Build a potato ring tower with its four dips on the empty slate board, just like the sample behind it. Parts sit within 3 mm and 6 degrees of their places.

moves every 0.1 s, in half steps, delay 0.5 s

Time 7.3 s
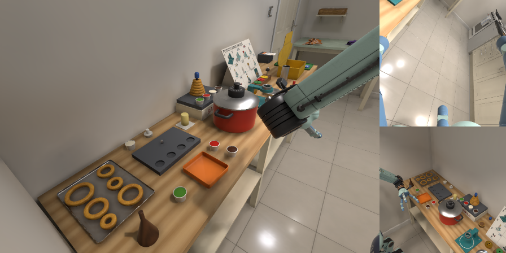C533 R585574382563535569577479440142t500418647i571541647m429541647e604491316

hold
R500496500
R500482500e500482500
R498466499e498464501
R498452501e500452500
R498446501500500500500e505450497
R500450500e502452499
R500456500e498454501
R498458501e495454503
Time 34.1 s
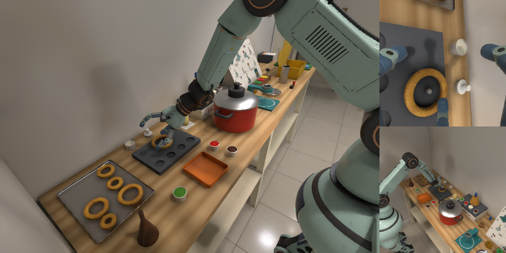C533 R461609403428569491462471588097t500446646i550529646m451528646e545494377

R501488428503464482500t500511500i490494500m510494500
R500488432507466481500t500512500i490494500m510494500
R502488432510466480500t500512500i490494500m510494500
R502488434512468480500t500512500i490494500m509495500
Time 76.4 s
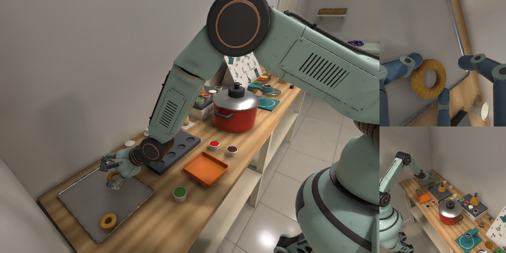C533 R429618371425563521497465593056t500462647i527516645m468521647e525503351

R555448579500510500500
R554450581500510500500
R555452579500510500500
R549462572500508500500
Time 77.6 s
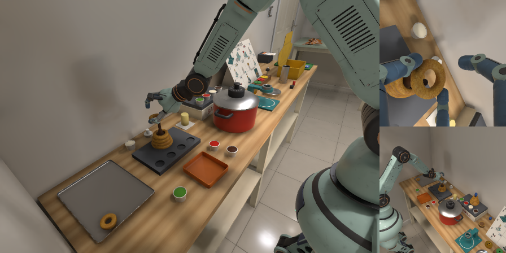C533 R461590417430563533512465593057t500461647i527516645m466520647e550482366

R499550502
R500550500
R500544500
R500538500
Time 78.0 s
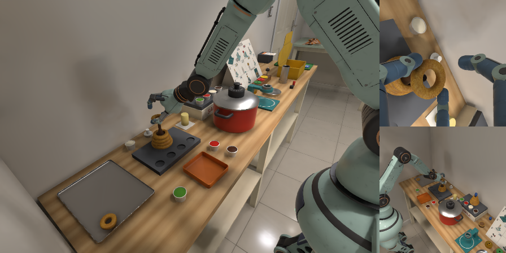C533 R462592418430563533513465593057t500461647i527516645m467520647e549484368

R502530501
R500520500
R500510500
hold
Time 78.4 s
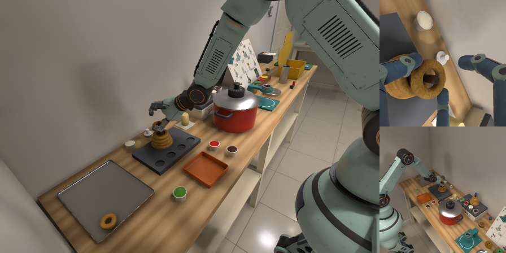C533 R462603418430563533512465593057t500461647i527516645m467520647e544490371

hold
hold
Rt500503500m502496500
Rt500499500m500499500
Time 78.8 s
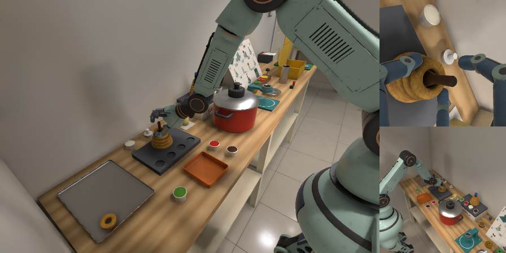C533 R462608418430563533513465593057t500461647i527516645m467520647e542493373

Rt500498500i502501500m498501500
Rt500496500i504502500m496502500
Rt500493500i510506501m492503500
Rt500493500i510506501
Rt500497500m496501500
hold
Ri502501500m500499500
hold
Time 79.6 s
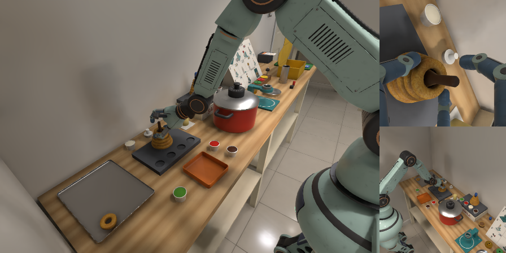C533 R462609418430563533513465593062t500458647i530517645m465522647e542493373

hold
R500474500
R499446498t500505500i496498500m504497500
R498424491
R497416482t500501500i499499500m501500500
R490422468t500505499i494497499m506497499
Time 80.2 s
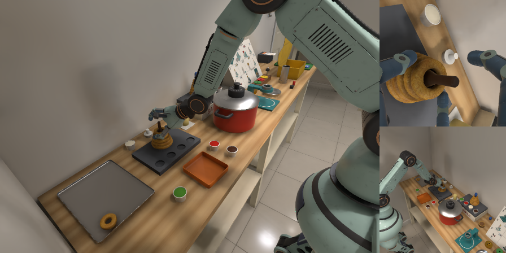C533 R462609418430563533513465593075t500454647i539522646m460523647e542493373

R486436455t500501500i500499500m501500500
R481454441t500505499i496497499m505497499
R475472427500498500500t500499500i501501500m499500500
R471494411
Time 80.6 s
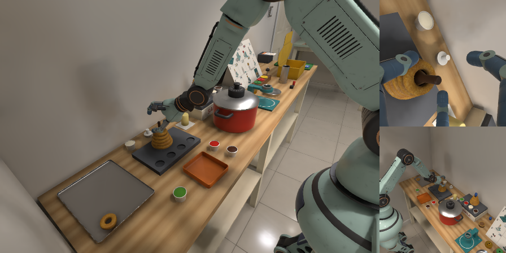C533 R461597417430563534513465593068t500458647i536521646m463521647e549484367

R468512404i502501501
R467526402
R467536402498498499500
R469542402
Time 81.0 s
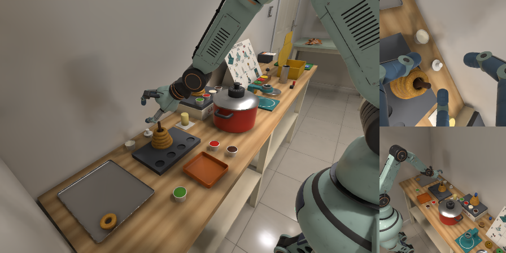C533 R459585409430563534513465593064t500460647i534519646m465520646e552478360

R468546404
R468548406499498502500
R470550407
R468550404
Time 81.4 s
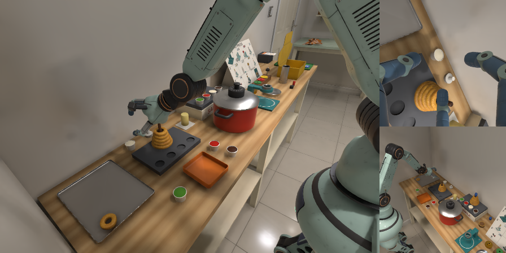C533 R451587386430563533512464593065t500459646i535520647m465520646e546479349

R468550404500498500500
R470550407
R471550411
R474548420
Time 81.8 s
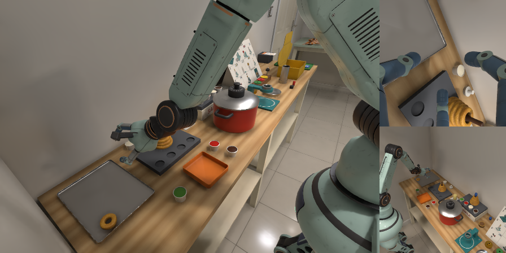C533 R445596367429563532511465593066t500459646i536520647m465520646e539484343

R479548434
R485542456
R492534475
R497520489
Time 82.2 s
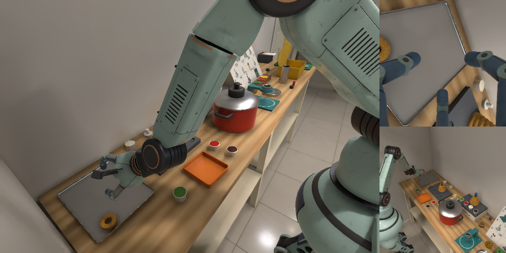C533 R437608344429563532510465593066t500459646i536520647m465520646e527496329

hold
hold
hold
R499516502
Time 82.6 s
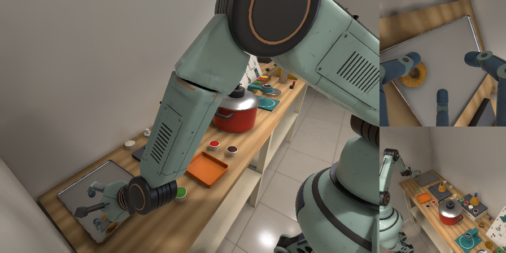C533 R433618332429563532510465593066t500459646i536520647m465520646e522504323

R499532504
R499532504
R499524502t500506500i495497500m505498500
R500514500t500512500i489494500m510495500
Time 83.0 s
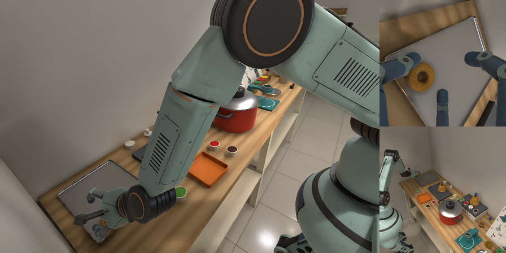C533 R433620331429563531510465593066t500459646i536520647m465520646e521505322

R500510500t500512500i489494500m510495500
R500506500t500501500i498499500m501499500
R500506500t500501498i498499498m503495498
R500506500t500502498i498499498m504493498
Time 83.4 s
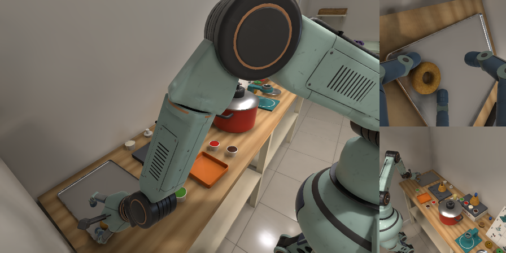C533 R433626332429563531510465593064t500460646i535520647m465520646e519509322

R500506500t500507499i494497498m506492498
R501506498
Rt500506499
Rm504491499
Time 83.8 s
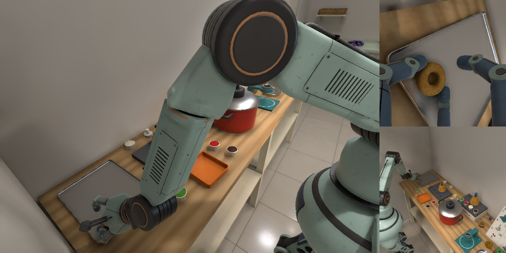C533 R433627332429563531510465593050t500466647i527515647m471519647e518511322

hold
R499500502
R502480507
R505456514
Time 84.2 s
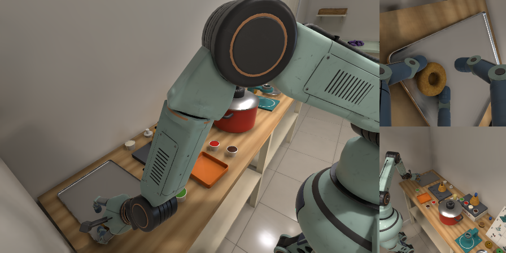C533 R433627331429563531510465593045t500468646i522513645m472520646e518511322

R513442537
R520442562
R527450582
R532458596
R533466600500502500500
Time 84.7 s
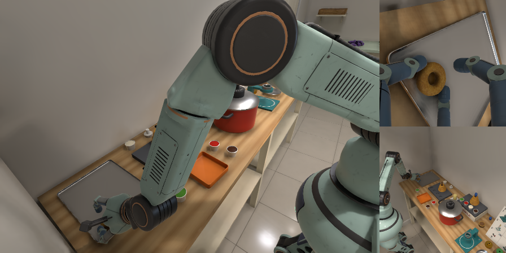C533 R433626332429563531510465593045t500467646i521512645m472518647e519509323

R534468601
R533468598
R533468600500502500500
R534468601
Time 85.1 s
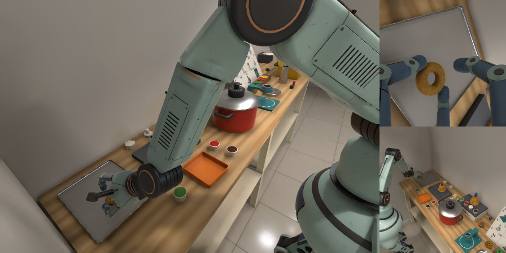C533 R438613347429563531510465593045t500467646i521512645m471518647e527496334

R534468603500504500500
R534468601
R533468600
R533466600502502499500
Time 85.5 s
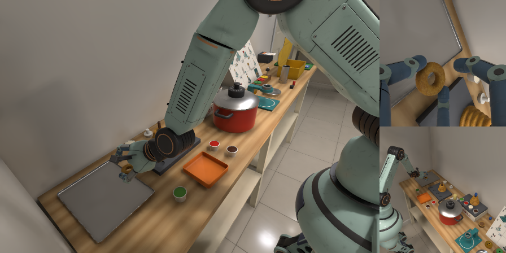C533 R444606366429563532511465593045t500467646i521512645m471518647e532491343

R532470596t500505499m506491497
R529474589
R526482578
R519492559
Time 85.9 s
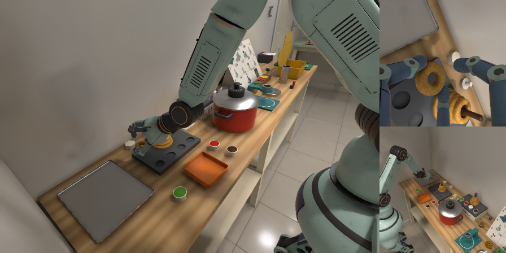C533 R452600388429563533512466593045t500467646i521512645m471518647e540486354

R512504539
R505506518
hold
R500500500
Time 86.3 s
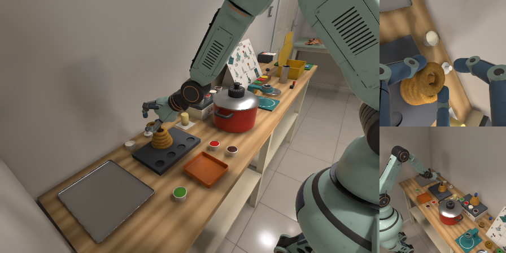C533 R459593408430563534513465593045t500467647i521512645m471517647e548483363

hold
R500504500
R499522502
R499542502
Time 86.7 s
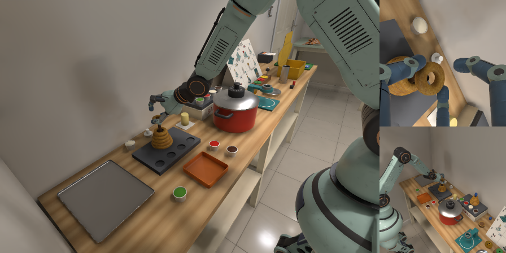C533 R462593418430563534513465593045t500466647i521512645m471517646e550483367

R499548502
R499544502
R502536501
R502526501
R500514500m505492498
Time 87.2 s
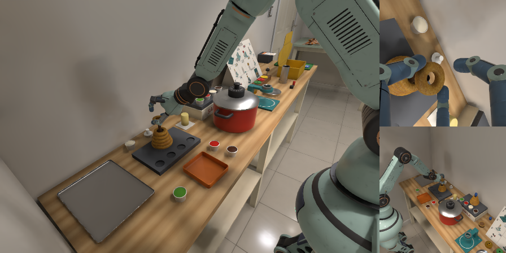C533 R462596418430563534513465593045t500466647i521512645m471517646e547486369

hold
hold
R500502500t500503499m502496499
Rt500499500m500499500
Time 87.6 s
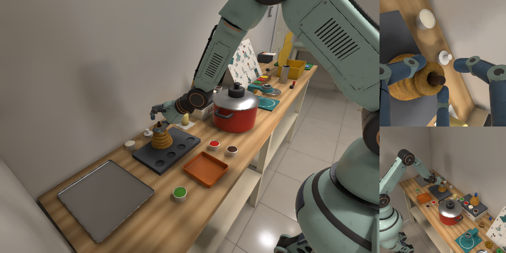C533 R462605418430563534513465593045t500466647i521512645m471517646e544491371

Rt500498500i502501500m498501500
Rt500496500i504502500m496502500
Rt500493500i510506501m493503500
Rt500493500i511506502m493503500
Rt500497500m497501500
Ri505503501
Rt500501500i503502500
